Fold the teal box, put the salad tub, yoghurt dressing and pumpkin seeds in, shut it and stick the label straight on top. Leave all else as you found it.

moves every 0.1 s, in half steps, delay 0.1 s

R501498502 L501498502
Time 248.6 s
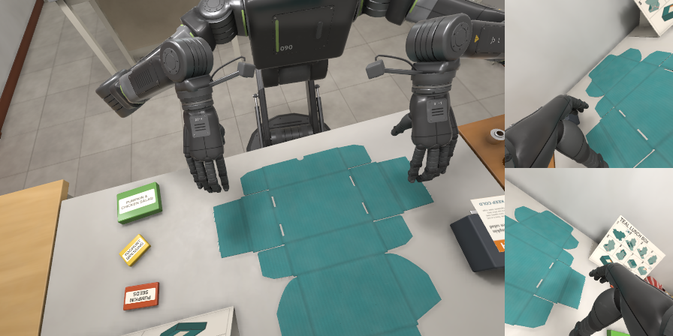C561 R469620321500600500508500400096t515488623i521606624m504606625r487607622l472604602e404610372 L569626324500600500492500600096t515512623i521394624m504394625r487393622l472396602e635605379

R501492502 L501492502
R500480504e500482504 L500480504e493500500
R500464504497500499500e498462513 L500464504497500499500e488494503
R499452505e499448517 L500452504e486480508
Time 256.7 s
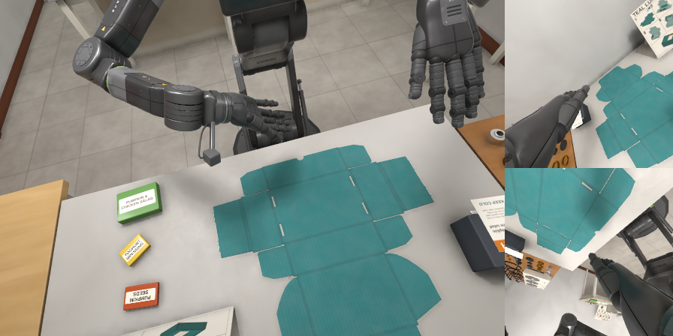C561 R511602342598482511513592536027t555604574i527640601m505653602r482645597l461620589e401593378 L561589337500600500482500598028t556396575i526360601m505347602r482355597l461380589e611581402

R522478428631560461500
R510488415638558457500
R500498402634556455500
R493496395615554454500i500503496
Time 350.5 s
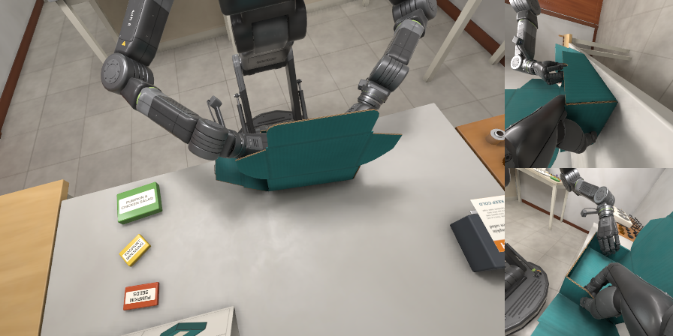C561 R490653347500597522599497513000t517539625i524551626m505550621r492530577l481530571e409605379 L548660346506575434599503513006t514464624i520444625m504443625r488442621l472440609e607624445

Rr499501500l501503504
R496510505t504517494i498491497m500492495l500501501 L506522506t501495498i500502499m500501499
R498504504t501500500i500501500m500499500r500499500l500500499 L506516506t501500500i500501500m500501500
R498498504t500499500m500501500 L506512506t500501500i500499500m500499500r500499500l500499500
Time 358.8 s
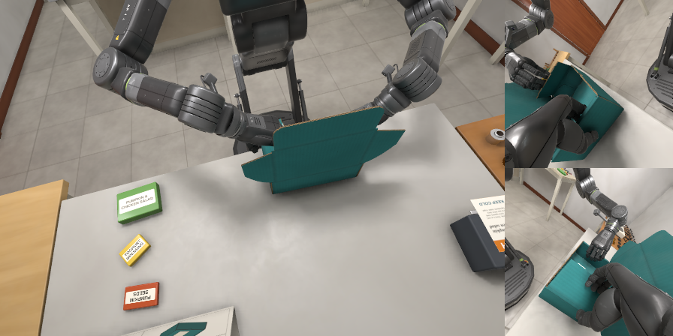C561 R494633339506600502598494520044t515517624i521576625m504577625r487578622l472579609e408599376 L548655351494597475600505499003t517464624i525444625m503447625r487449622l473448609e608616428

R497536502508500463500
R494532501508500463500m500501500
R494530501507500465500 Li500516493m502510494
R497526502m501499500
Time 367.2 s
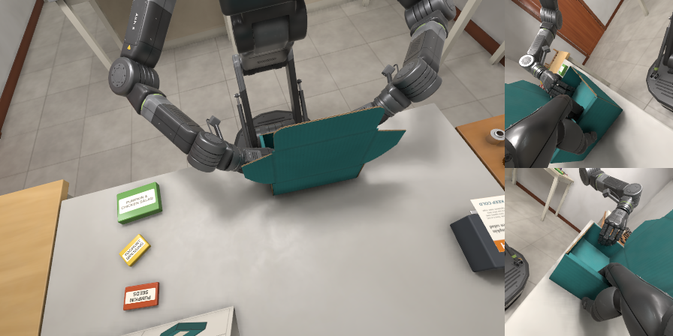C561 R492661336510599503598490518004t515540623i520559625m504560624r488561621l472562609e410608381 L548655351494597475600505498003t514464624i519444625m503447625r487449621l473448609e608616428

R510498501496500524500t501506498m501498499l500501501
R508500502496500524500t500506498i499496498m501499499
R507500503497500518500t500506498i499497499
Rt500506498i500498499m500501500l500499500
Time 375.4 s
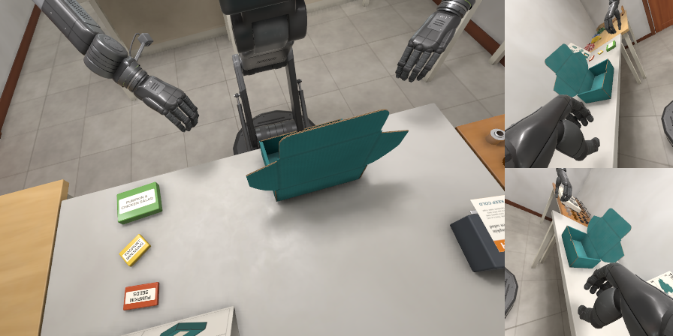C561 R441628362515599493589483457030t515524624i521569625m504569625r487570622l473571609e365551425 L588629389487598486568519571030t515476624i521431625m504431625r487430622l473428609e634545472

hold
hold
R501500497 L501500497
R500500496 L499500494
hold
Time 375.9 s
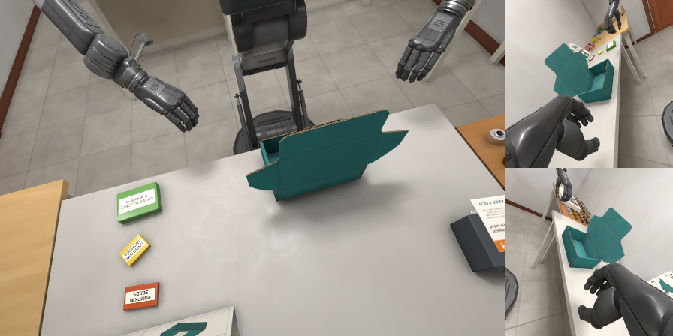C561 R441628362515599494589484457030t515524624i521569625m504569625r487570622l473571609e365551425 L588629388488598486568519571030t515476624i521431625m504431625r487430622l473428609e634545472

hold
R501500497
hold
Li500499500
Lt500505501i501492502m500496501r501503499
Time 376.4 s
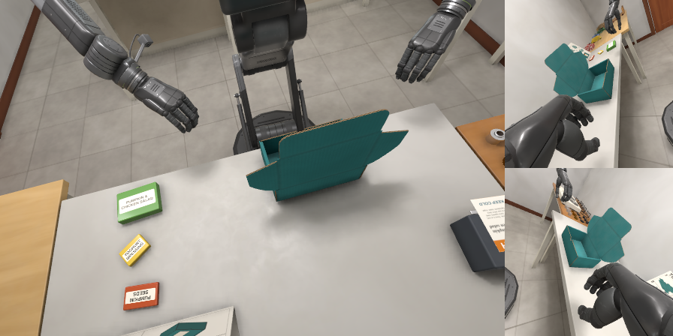C561 R441628361515599494589484457030t515524624i521569625m504569625r487570622l473571609e365552425 L587629388487598486568519571030t515476624i521431625m504431625r487430622l473428609e634546471

Lt500517502i502480502m500486502r501516490l501509498
Lt500526501i502473501m501473502r502528472l505527485
Lt501528498i502475498m502472500r502527453l507533466
Lt500522497i501484497m502476498r502514458l505522457
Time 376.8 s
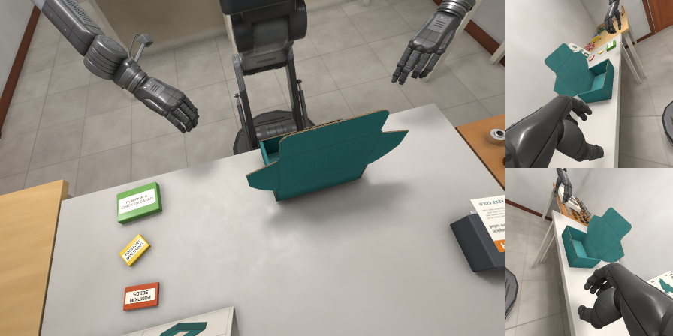C561 R441628361515599494589484457030t515524624i521569625m504569625r487570622l473571609e365552425 L587629388487598486568519571071t515496626i523407628m505412628r489453603l476447601e634546471

Li501491497r501503476
Ll500499486
Lr500500498l500500496
Ri500501500 Lr500500498l500500498
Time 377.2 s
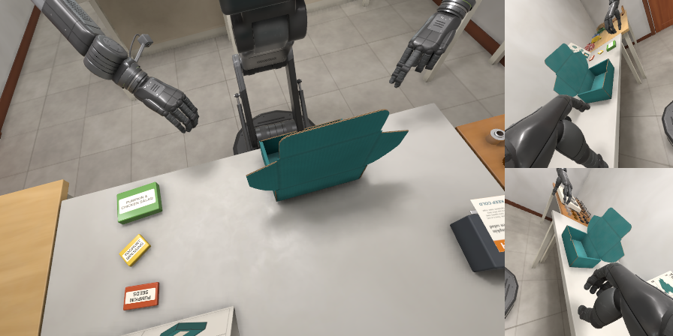C561 R441628361515599494589484457030t515524624i521569625m504569625r487570622l473571609e365552425 L587629388487598486568519571096t515512623i523398626m506394626r490461569l479461563e634546471

Rt500494501i500508502m500503501r500498499 Ll500500498
Rt500482502i501516502m500514502r501484490l501492498 Lr500500498l500500498
Rt500473501i502528501m501527502r502474473l505474485 Lr500499499l500500498
Rt500472499i502528498m502531500r502473455l507468467 Lr500499499
Rt500479497i501517498m502524498r502487458l505478458 Lr500499499
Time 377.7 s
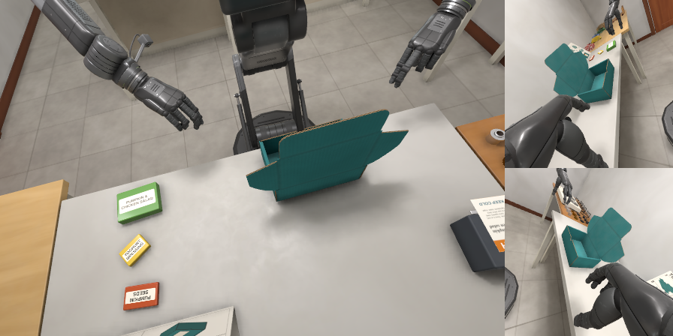C561 R441628361515599494589484457072t515503626i523592628m505589628r488548603l476553601e365552425 L587629388487598486568519571096t515513623i523398626m506394626r490460567l479461560e634546471

Ri501509497r501497473l501493467
Rl500499485
Rr500500496l500500497
Ri500501500l500500498
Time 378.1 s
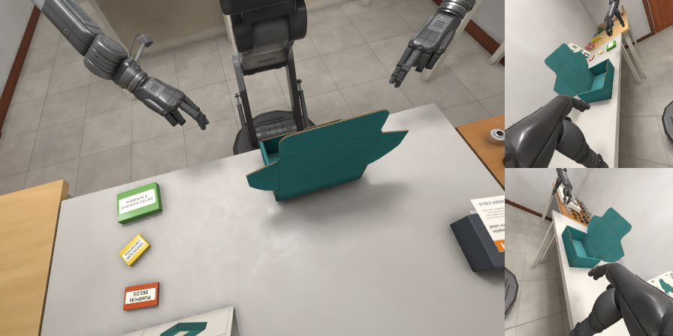C561 R441628361515599494589484457096t515488623i524605624m506606625r490540568l479538562e365552425 L587629388487598486568519571096t515513623i523398626m506394626r490460566l479461560e634546471

Rl500500498
hold
Rl500500498
R494502501502500503500
R481506507505500513500
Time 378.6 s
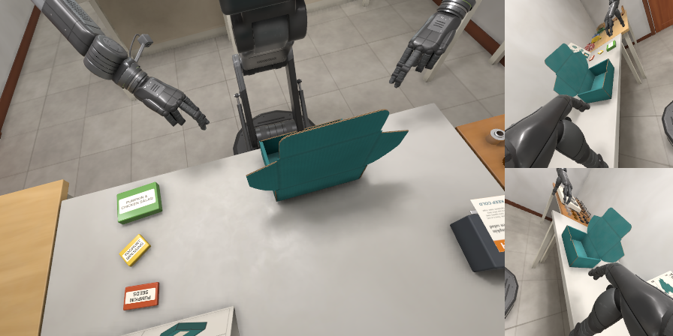C561 R441628361515599494589484457096t515488623i524606624m506607625r490540566l479538560e365552425 L587629388487598486568519571096t515513623i523398626m506394626r490460566l479461560e634546471

R470510513510500520500
R467510515511500522500
R472508512509500518500
hold
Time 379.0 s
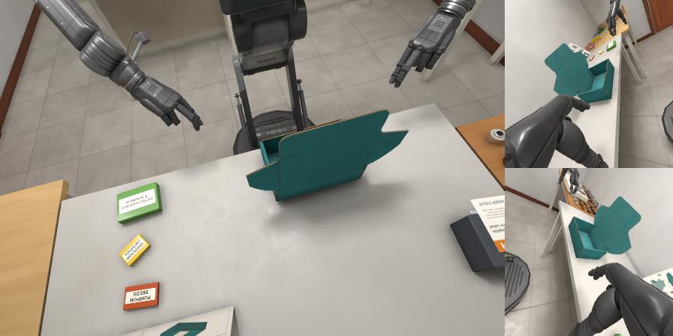C561 R435630364502600500590498456096t515488623i524606624m506607625r490540566l478539559e366549425 L587629388487598486568519571096t515513623i523398626m506394626r490460566l479461560e634546471

hold
hold
B501496500
B505484502
B511469503
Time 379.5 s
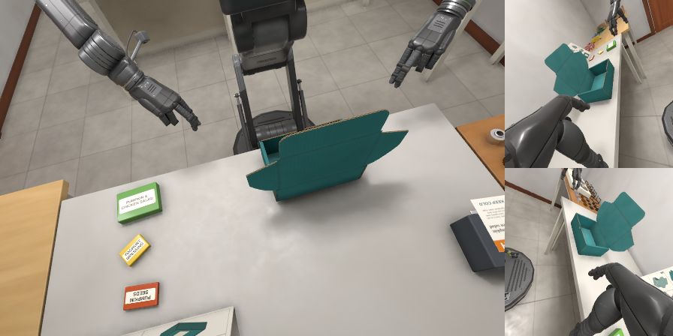C561 R433630365499600501590501456096t515488623i524606624m506607625r490540566l478539559e365548425 L587629388487598486568519571096t515513623i523398626m506394626r490460566l479461560e634546471

B515457504
B516453504
R492504495 B515457504
B511470503
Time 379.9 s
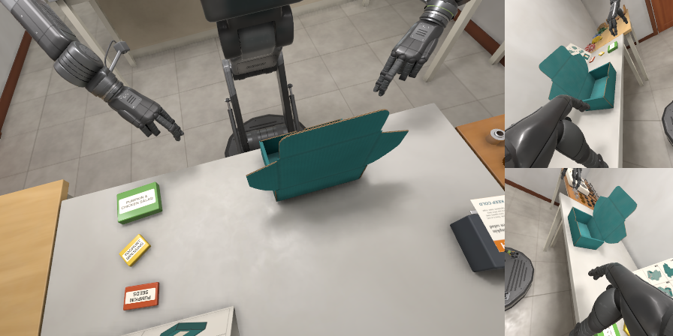C561 R420631356499600501590501457096t515488623i524606624m506607625r490540566l478539559e352548415 L573629381488598486568519571096t515513623i523398626m506394626r490460566l479461560e620546464

B505487502
hold
hold
hold
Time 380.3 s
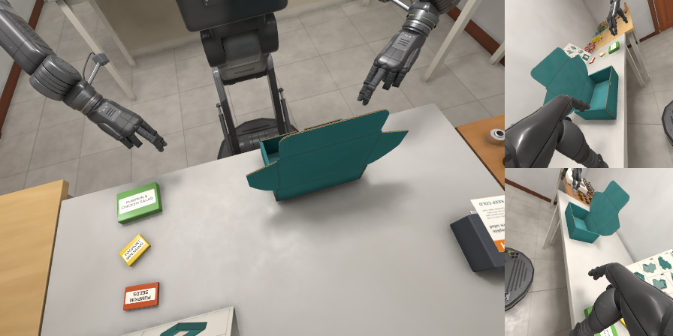C561 R412631351500600501591501458096t515488623i524606624m506607625r490540566l478539559e344548410 L566629376488598486567518572096t515513623i523398626m506394626r490460566l479461560e612546461

hold
hold
hold
hold
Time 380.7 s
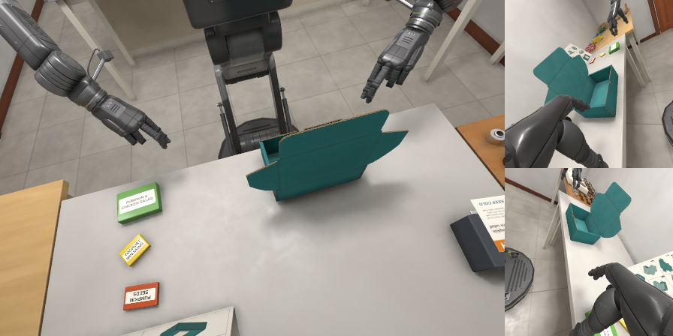C561 R413630351499600501591501458096t515488623i524606624m506607625r490540566l478539559e345548410 L567629377488598486567519572096t515513623i523398626m506394626r490460566l479461560e613546461

hold
hold
R497510476500516500500
R493520453500532500500
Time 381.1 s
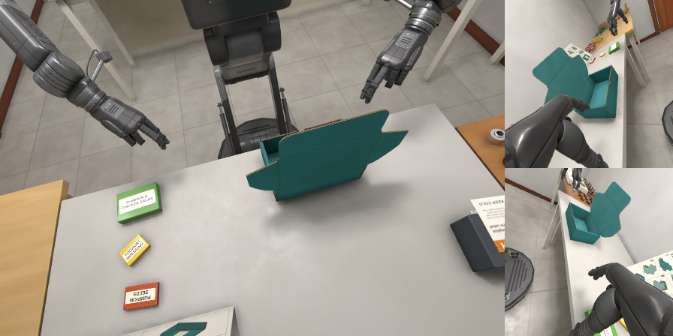C561 R413630351499600501591501458096t515488623i524606624m506607625r490540566l478539559e345548410 L567629377488598486567519572096t515513623i523398626m506394626r490460566l479461560e613546461

R484526442500538500500
R478526441500538500500
R475528443500538500500
R473526444498540501500
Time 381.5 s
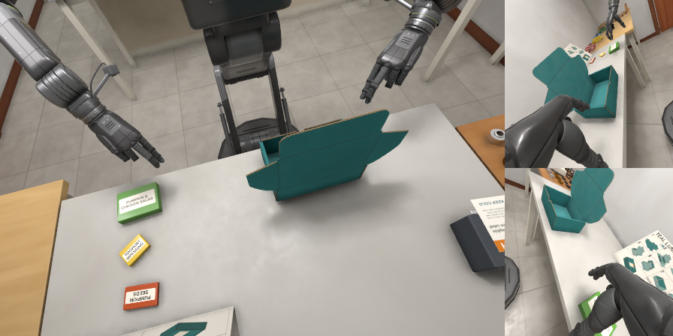C561 R410635341500600501578501437096t515488623i524606624m506607625r490540566l478539559e344555407 L567629377488598486567519572096t515513623i523398626m506394626r490460566l479461560e613546461

R473526444498540501500
R475526443497538499500
R475526443499538498500
R473526444500540500500
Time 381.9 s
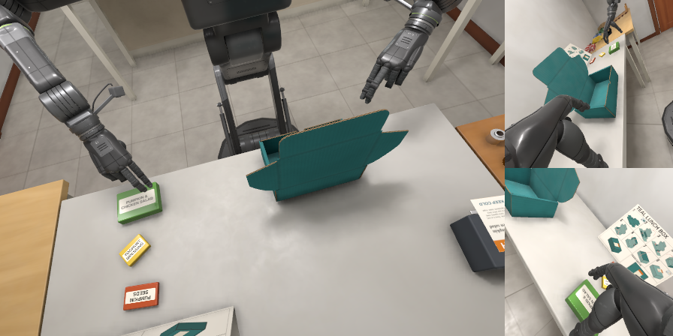C561 R405641329500600500558500418096t515488623i524606624m506607625r490540566l478539559e345565405 L567629377488598486567519572096t515513623i523398626m506394626r490460566l479461560e613546461

R474526445500540500500
R478524448498536501500
R487516466498522501500
hold
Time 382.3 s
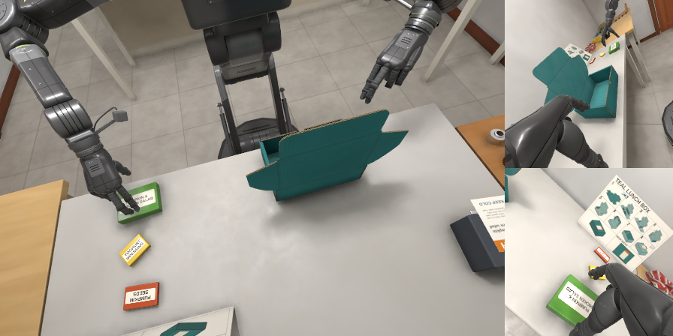C561 R400647318501600500533500406096t515488623i524606624m506607625r490540566l478539559e347578402 L567629377488598486567519572096t515513623i523398626m506394626r490460566l479461560e613546461

hold
hold
hold
hold
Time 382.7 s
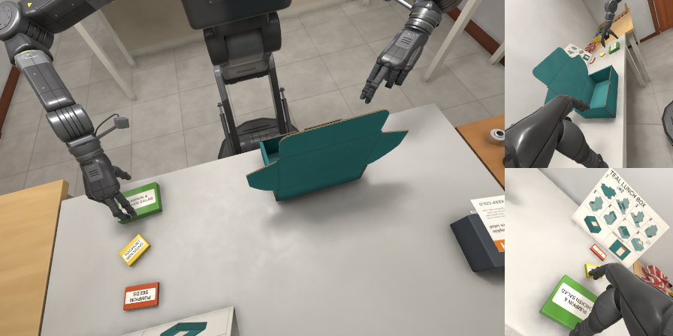C561 R399647317500600500530500404096t515488623i524606624m506607625r490540566l478539559e347579402 L567629377488598486567519572096t515513623i523398626m506394626r490460566l479461560e613546461

R500522500
R500544500
R500554500
R500550500
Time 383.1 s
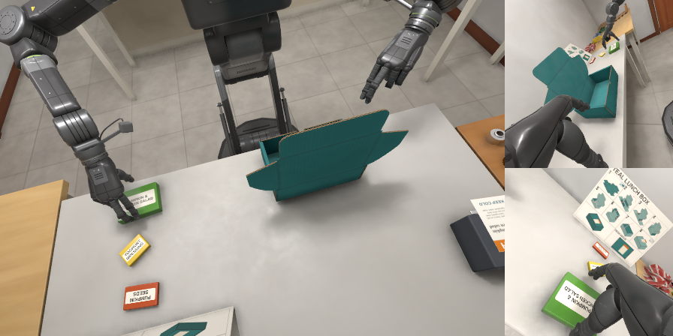C561 R399653317500600500530500405096t515488623i524606624m506607625r490540566l478539559e348582402 L567629377488598486567519572096t515513623i523398626m506394626r490460566l479461560e613546461

R500542500
R500532500
R500516500
R500506500
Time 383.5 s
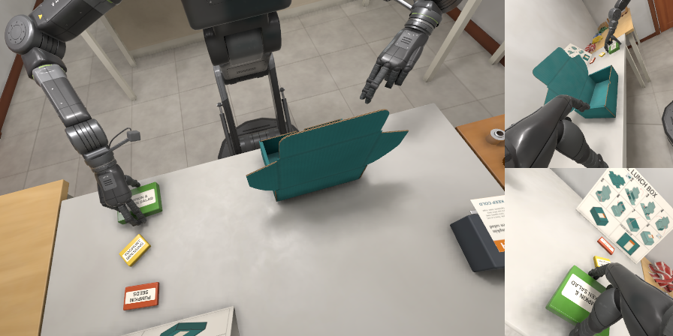C561 R399661317500600500530500405096t515488623i524606624m506607625r490540566l478539559e350587401 L567629377488598486567519572096t515513623i523398626m506394626r490460566l479461560e613546461

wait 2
Rt500507502i500497501m500497500
Rt500510501i500495501m500495500
hold
Rt500501500i500499500m500495500
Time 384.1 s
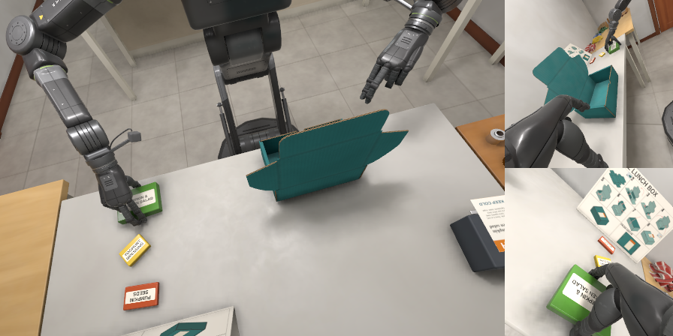C561 R399662317500600500530500405096t515493624i524603625m506604625r490540566l478539559e350588402 L567629377488598486567519572096t515513623i523398626m506394626r490460566l479461560e613546461

R501498497t500497500i500501500m500495500
Rm500495500
Rm500495500
Rt500502501i500498501m500499500
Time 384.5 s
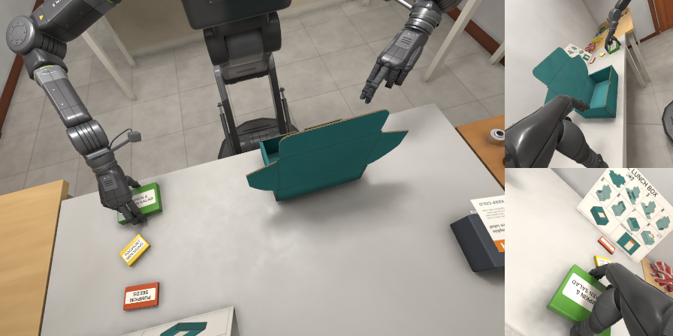C561 R399661317500600500530500405093t515492624i524603625m506598625r490540566l478539559e350588401 L567629377488598486567519572096t515513623i523398626m506394626r490460566l479461560e613546461

Rt500507501i500496501m500498500r500500499
Rt500513502i500494501m500497500r500500497l501501498
Rt500515502i500493501m500495500
Rt500512502m500493500r500500497l501501497
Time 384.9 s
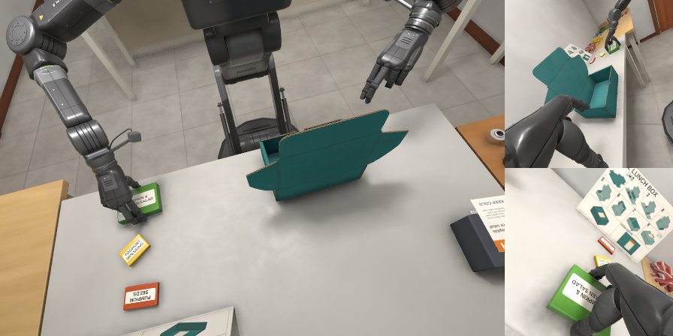C561 R399662317500600500530500405088t515496625i524601626m506598625r490540565l479539558e350588401 L567629377488598486567519572096t515513623i523398626m506394626r490460566l479461560e613546461

Rm500492500r500500497
Rr500500497l500500498
Rr500500497l500500498
R500494500
R500466500r500500497l500501498
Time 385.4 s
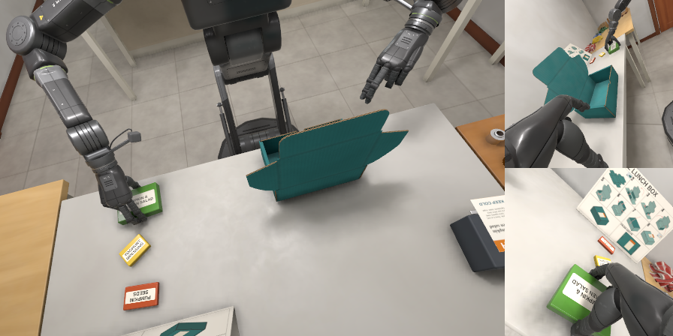C561 R399662317500600500530500405087t515496625i524599626m506598625r490540561l479540555e350588401 L567629377488598486567519572096t515513623i523398626m506394626r490460566l479461560e613546461

R503436498
R517426501r500501497l500501498
R537438508
R568458513
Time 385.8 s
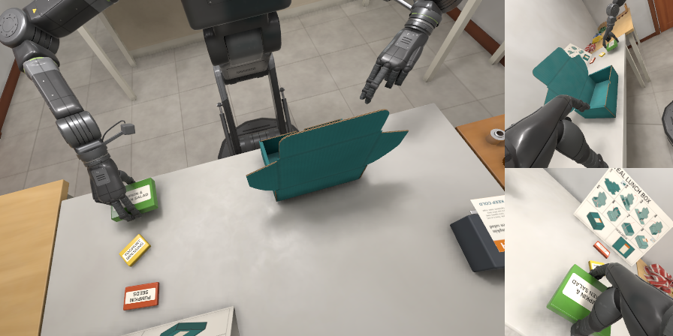C561 R400652317500600500530500405087t515496625i524599626m506598625r490540558l478541553e348583402 L567629377488598486567519572096t515513623i523398626m506394626r490460566l479461560e613546461

R594474516500502500500r499501499l500501498
R609484519
R610486520500502500500
R607486520r500502499
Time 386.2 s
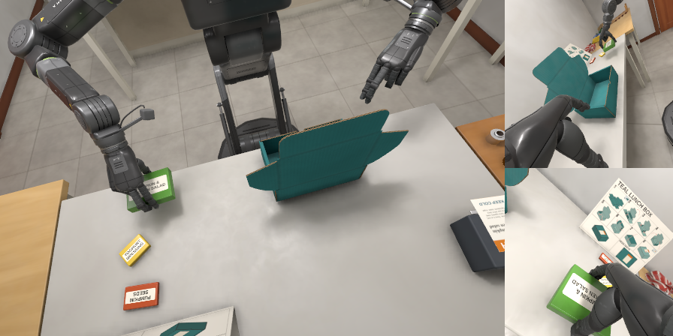C561 R417645320500600500529500404087t515496625i524599626m506598625r490542556l478542551e353591398 L567629377488598486567519572096t515513623i523398626m506394626r490460566l479461560e613546461

R608484521502502499500
R607484520
R608486521
R606486521500502500500e585550447
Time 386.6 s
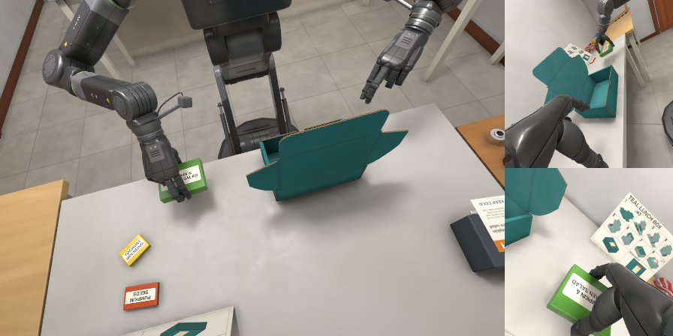C561 R440643325500600500527500404087t515496625i524599626m506598625r490543556l478542550e365606389 L567629377488598486567519572096t515513623i523398626m506394626r490460566l479461560e613546461

R608486521e592544447
R608484521
R606484521500500500500
R606486521500502500500
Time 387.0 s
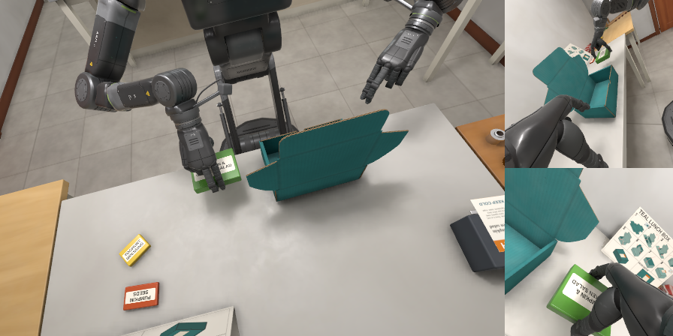C561 R462640329500600500526500404087t515496625i524599626m506598625r490543556l478542550e384616378 L567629377488598486567519572096t515513623i523398626m506394626r490460566l479461560e613546461

R606486521
R607484522
R603484520500502500500
R606484521e606494474
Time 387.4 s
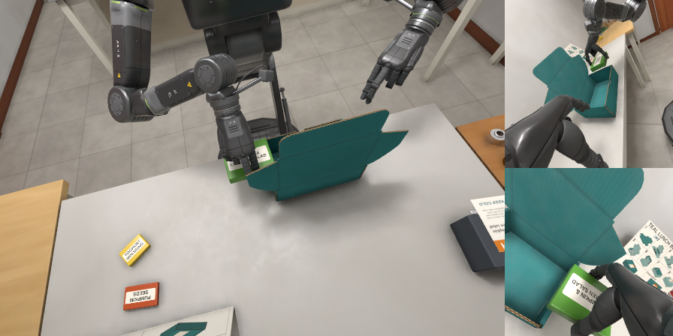C561 R484637334500600500525500403087t515496625i524599626m506598625r490543556l478542550e406621371 L567629377488598486567519572096t515513623i523398626m506394626r490460566l479461560e613546461

R604486522e596474466
R605486519e596470470
R601492517e597478486
R587506513e583490502
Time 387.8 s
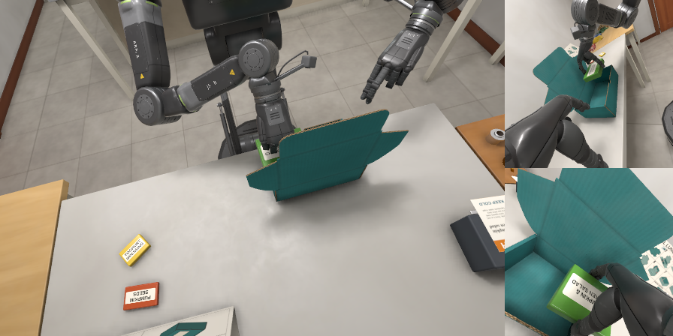C561 R507635338500600500525500403087t515496625i524599626m506598625r490543556l478542550e427617365 L567629377488598486567519572096t515513623i523398626m506394626r490460566l479461560e613546461

R566522509499502498500e558498512
R535542504e526510517
R511556503e501518518
R497566499e487524517
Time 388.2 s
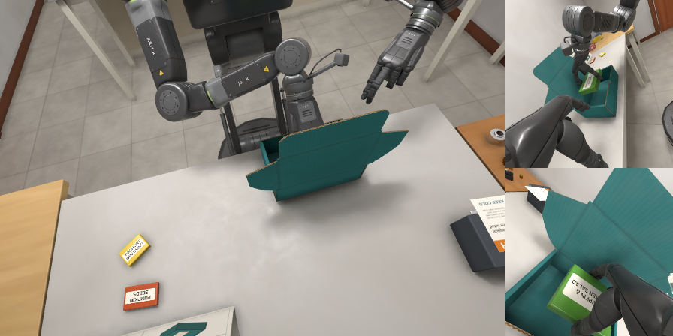C561 R522639340500600500524500403087t515496625i524599626m506598625r490543556l478542550e440617367 L567629377488598486567519572096t515513623i523398626m506394626r490460566l479461560e613545461

R496568500e487522517
R496562500
R498552501
R498540501
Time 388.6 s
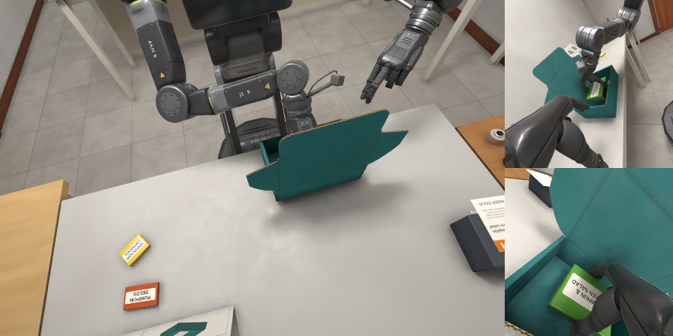C561 R521654340500600500524500403087t515496625i524599626m506598625r490543556l478542550e437621370 L567629377488598486567519572096t515513623i523398626m506394626r490460566l479461560e613546461

R498528501
R497514499
R497504499
hold
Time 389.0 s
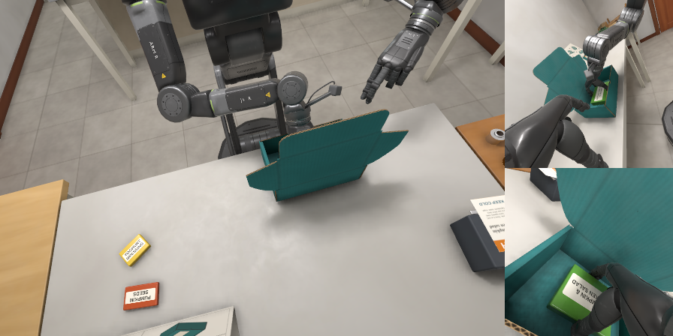C561 R521660340500600500524500403087t515496625i524599626m506598625r490543556l478542550e436623373 L567629377488598486567519572096t515513623i523398626m506394626r490460566l479461560e613546461

hold
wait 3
R496496500
hold
R498496501
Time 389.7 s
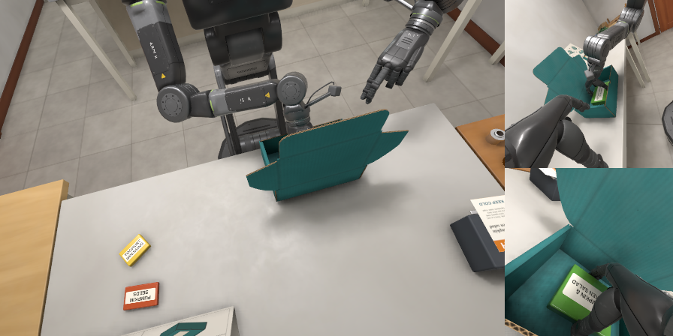C561 R521660340500600500524500403087t515496625i524599626m506598625r490543556l478542550e436623373 L567629377488598486567519572096t515513623i523398626m506394626r490460566l479461560e613546461

hold
hold
R497498499t500505501i500498501m500496501
Rt499500500i500499500m500499500
Rt500499500i500501500m500501500
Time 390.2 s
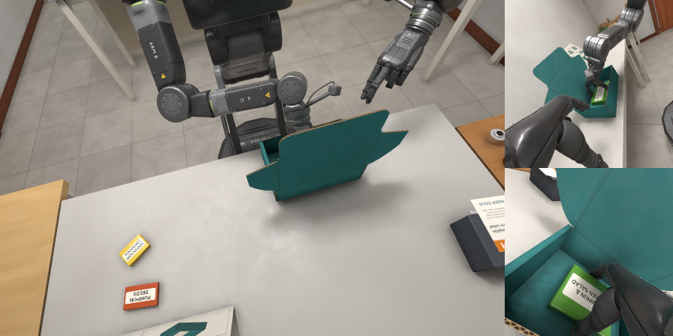C561 R521660340500600500524500403088t515496625i524600626m506598625r490543556l478542550e436623373 L567629377488598486567519572096t515513623i523398626m506394626r490460566l479461560e613546461

Rt500499500i500501500m500502500
Rt500499500i500503500m500503500
Rt500498500i500503500m500503500
Rt500495499i500504499m500507500r500498504l500499503
